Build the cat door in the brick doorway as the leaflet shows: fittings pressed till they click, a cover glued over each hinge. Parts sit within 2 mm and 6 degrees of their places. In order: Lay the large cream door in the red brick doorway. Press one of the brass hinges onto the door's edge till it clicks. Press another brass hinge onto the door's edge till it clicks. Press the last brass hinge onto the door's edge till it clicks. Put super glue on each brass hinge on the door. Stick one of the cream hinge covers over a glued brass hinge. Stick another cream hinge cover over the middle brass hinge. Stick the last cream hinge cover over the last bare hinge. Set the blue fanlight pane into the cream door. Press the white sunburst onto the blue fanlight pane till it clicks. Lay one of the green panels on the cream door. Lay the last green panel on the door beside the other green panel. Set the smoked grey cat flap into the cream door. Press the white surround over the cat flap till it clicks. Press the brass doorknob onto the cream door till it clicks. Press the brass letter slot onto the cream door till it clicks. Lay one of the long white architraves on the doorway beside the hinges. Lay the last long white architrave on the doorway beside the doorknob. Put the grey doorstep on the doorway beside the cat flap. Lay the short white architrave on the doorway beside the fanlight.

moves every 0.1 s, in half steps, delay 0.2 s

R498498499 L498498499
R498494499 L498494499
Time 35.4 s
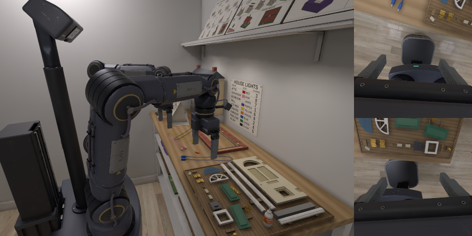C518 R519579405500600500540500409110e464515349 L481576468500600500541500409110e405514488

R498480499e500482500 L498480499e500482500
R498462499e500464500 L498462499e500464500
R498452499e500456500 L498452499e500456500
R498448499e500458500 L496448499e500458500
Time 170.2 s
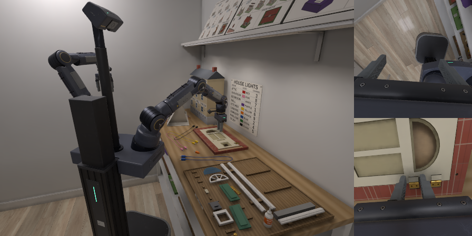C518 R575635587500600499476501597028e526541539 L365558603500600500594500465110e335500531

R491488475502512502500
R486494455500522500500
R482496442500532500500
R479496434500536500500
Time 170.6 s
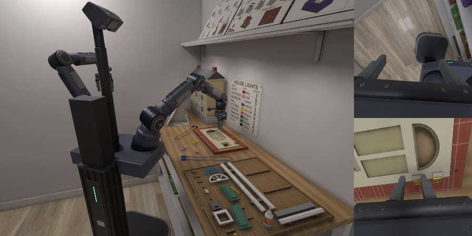C518 R573631582500600499486501599031e524534534 L365558603500600500594500465110e335500531

R479498430500536500500e482460474
R477498432500536500500
R477498430500538500500
R478496428500538500500
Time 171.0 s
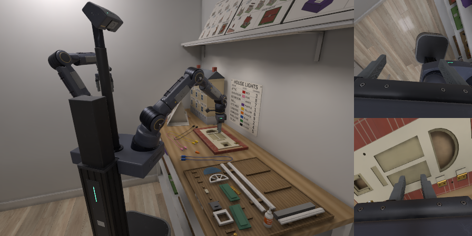C518 R569631567500600500513500599031e520525528 L365558603500600500594500465110e335500531

R478496428498538502500
R477498430498538502500
R477498430500536500500
R477498430500536500500
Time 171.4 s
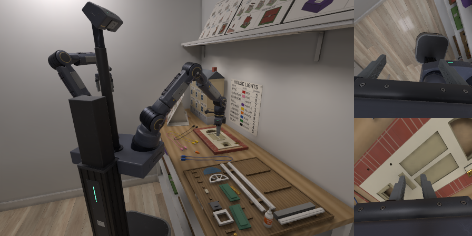C518 R565630554499600500538501592031e518519522 L365558603500600500594500465110e335500531

R477498430500538500500
R476498428500538500500
R479496430500538500500
R479498430500538500500
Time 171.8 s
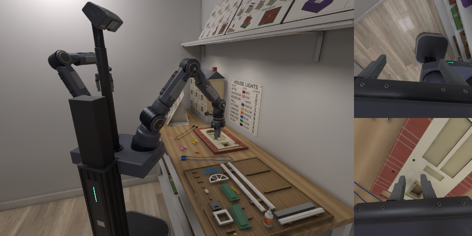C518 R560630539500600500563500578031e514514515 L365558603500600500594500465110e335500531

R479498430500536500500
R477498430498536500500
R477498432500536500500
R477498430500538500500
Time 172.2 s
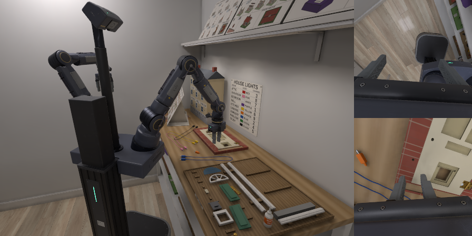C518 R555630523500600500583500556031e510510508 L365558603500600500594500465110e336500531

R478496428500538500500
R479496430500538500500
R478498428500538500500
R476498428500538502500
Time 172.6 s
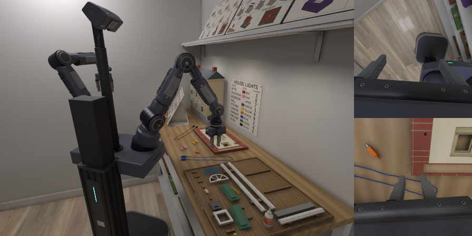C518 R551630508500600501595500530031e507507502 L365558603500600500594500465110e336500531

R477498430500536502500
R479498432498536500500
R477500430498538500500
R477498430500538500500
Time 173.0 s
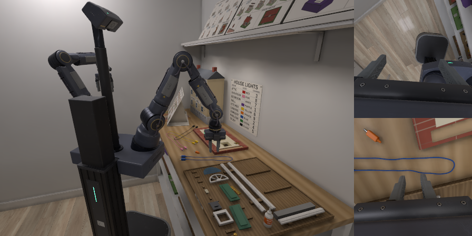C518 R546630493499600501600501502031e504505497 L365558603500600500594500465110e336500531

R479498430500538500500
R479498430500538500500
R479498432500536500500
R477498430500536500500
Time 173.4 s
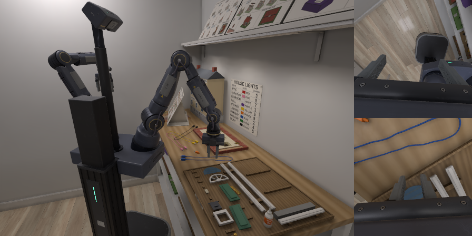C518 R541629477500600501596500473031e503504493 L365558603500600500594500465110e336500531

R477498430500538500500
R479498430498538500500e514510498
R479498430498538500500
R479500434500536500500
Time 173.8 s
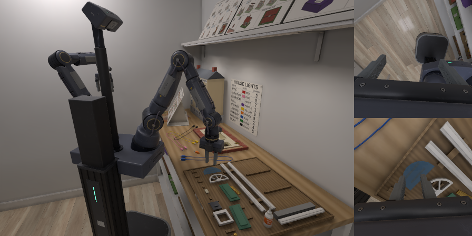C518 R536629462500600501584500446031e504505491 L365558603500600500594500465110e336500531

R479498432500536500500
R479498430500536500500
R477498430500538500500
R477498432500538500500
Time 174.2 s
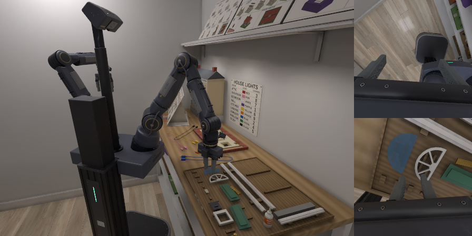C518 R531629445500600501563500422031e510509488 L365558603500600500594500465110e336500531

R477498430498538500500
R479500432498536500500
R482500440500532500500
R486498453500526500500
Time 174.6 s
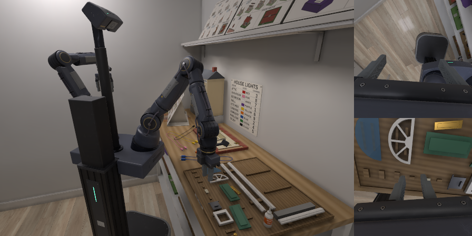C518 R527629432500600500542500409031e514512485 L365558603500600500594500465110e336500531

R490498471500516500500
hold
R497498496
hold
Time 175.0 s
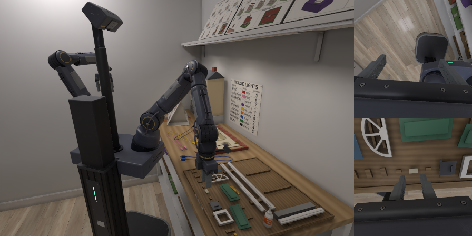C518 R524629423500600501526501403031e518517480 L365558603500600500594500465110e336500531

hold
hold
hold
R500500502
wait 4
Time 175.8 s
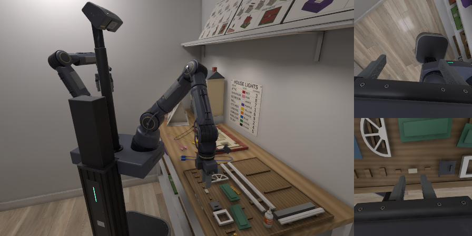C518 R524629423500600500526500403031e518517480 L365558603500600500594500465110e336500531

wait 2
R498508500
R498516500500502500500
R498526500
R498534500
R498530500
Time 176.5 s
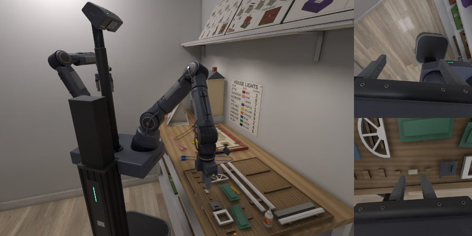C518 R524631423500600500525500403031e519518479 L365558603500600500594500465110e336500531

R498522500
R498512500
R500506500
R500502500498500500500
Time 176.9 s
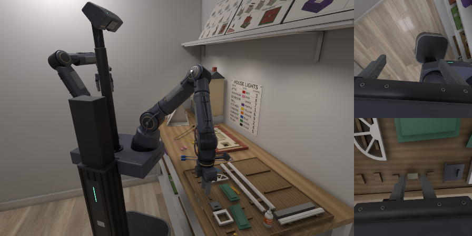C518 R524637423500600501525501403031e522522477 L365558603500600500594500465110e336500531

hold
hold
hold
R498498500500500500469
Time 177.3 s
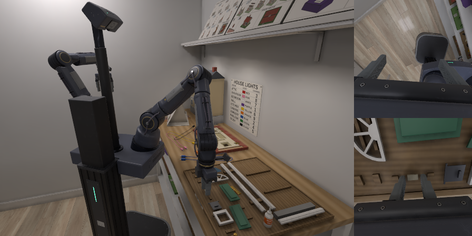C518 R524638423500600500525500403031e522522477 L365558603500600500594500465110e336500531

hold
hold
hold
hold
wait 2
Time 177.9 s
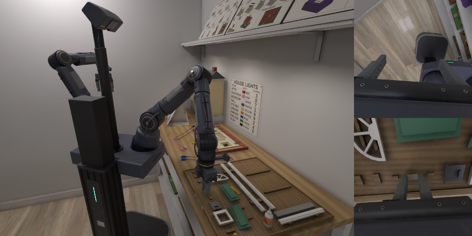C518 R524638423500600500525500403021e522522477 L365558603500600500594500465110e336500531

hold
R500490500
R500480500
R498470500
R498466502
R506474515
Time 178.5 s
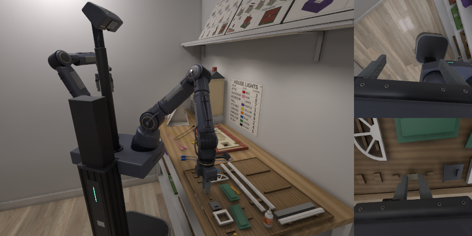C518 R524636423500600500525500403021e521521478 L365558603500600500594500465110e336500531

R518488532
R532496556e493484535
R543498577e490482546
R548498588
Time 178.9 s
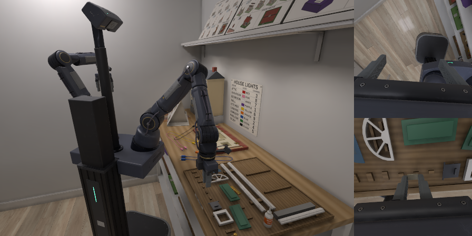C518 R526631427500600500525500403021e518517482 L365558603500600500594500465110e336500531

R553500594
R553500594
R553500592
R553498594
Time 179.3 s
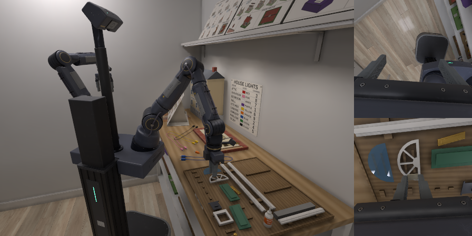C518 R537631445500600499525499403021e515513492 L365558603500600500594500465110e336500531

R553498592
R553498594e502504546
R551500592e505508550
R551500594e505512550
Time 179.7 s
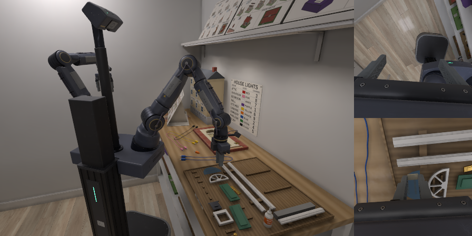C518 R549631466500600499525499403021e513511501 L365558603500600500594500465110e336500531

R553498594e507516550
R553498592502502498500e509518549
R553500592
R553500592
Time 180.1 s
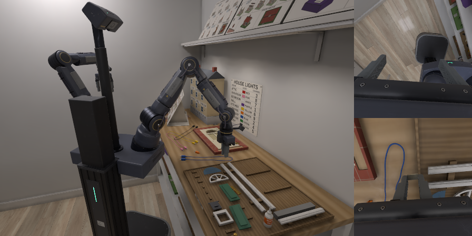C518 R561631487499600499525499403021e515514512 L365558603500600500594500465110e336500531

R553498594
R553498592
R553500592
R553502592
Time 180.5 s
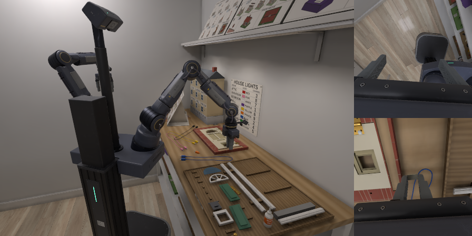C518 R573631508500600499524499403021e517519523 L365558603500600500594500465110e336500531

R550506588e516548546
R540514571e515548538
R527520549e515540524
R513518524
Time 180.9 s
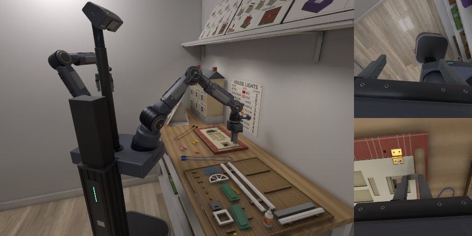C518 R585632528500600499524499403021e520529533 L365558603500600500594500465110e336500531

R503512506
hold
hold
hold
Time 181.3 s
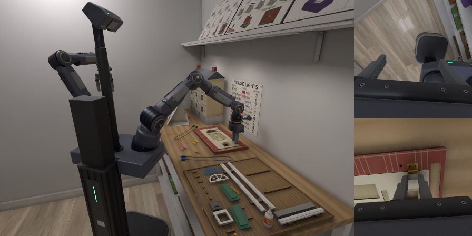C518 R588636535500600500524500403021e522534537 L365558603500600500594500465110e335500531

hold
hold
hold
R497498496
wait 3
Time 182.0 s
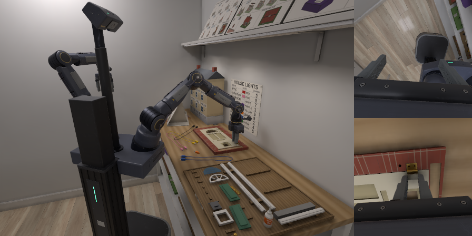C518 R588636535500600500524500403021e522534537 L365558603500600500594500465110e335500531

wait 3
R500502500
R500506500
R498508498
R498508498
R498508498
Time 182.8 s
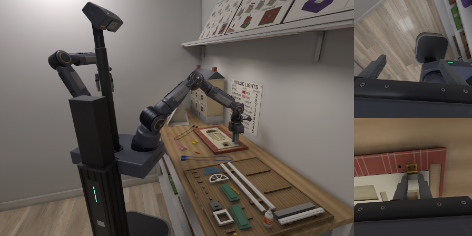C518 R588637535500600500524500403021e523535537 L365558603500600500594500465110e335500531

R498506500
hold
hold
hold
hold
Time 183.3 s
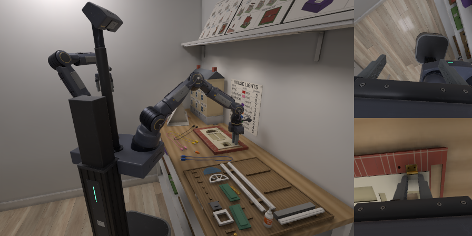C518 R588638535500600500524500403021e523536537 L365559603500600500594500465110e335500531

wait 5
R498502498
R498500498
hold
R498498498500500500510
R498498498500500500507
hold
hold
hold
hold
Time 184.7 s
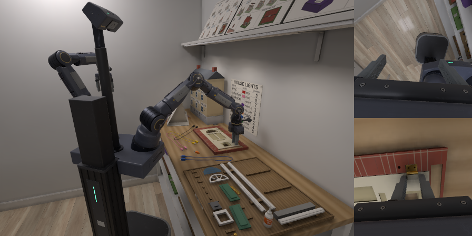C518 R588638535500600500524500403031e523536537 L365558603500600500594500465110e335500531

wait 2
R498490500
R498480500502500500534
R498470498
R497466494
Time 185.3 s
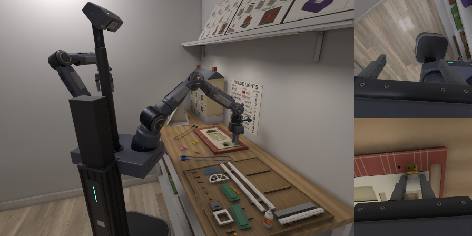C518 R588637535500600500524500403028e522534537 L365558603500600500594500465110e335500531

R490474485
R478486471
R463492448
R448494428
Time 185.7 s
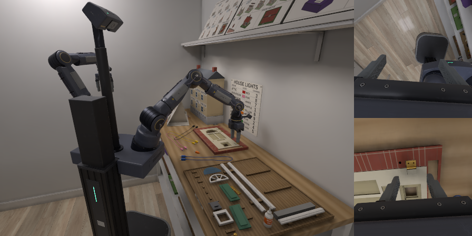C518 R587632534500600501524501403062e521531535 L365558603500600500594500465110e335500531

R438496415e479456466
R436496414
R436498412
R436498412498498500500
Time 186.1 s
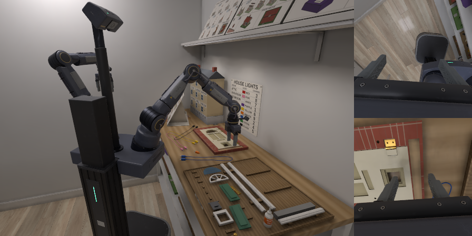C518 R577631520501600501524501403062e517522529 L365558603500600500594500465110e335500531

R436496412
R436496414
R436498414
R436498414500500502500
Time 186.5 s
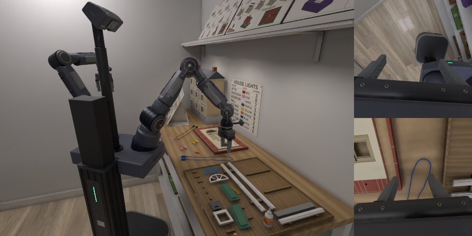C518 R563630500501600500525500403062e513514517 L365559603500600500594500465110e336500531

R436496412
R438496413e487486459
R438498415
R443498423
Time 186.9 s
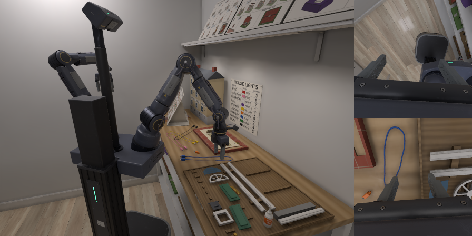C518 R550630481500600501525501403062e509508505 L365558603500600500594500465110e336500531

R456498441
R473498465
R488500483
hold
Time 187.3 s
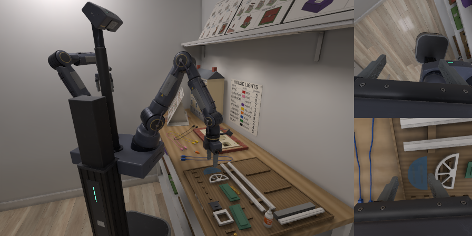C518 R538629465500600501525501403062e507507497 L365558603500600500594500465110e336500531

hold
hold
hold
hold
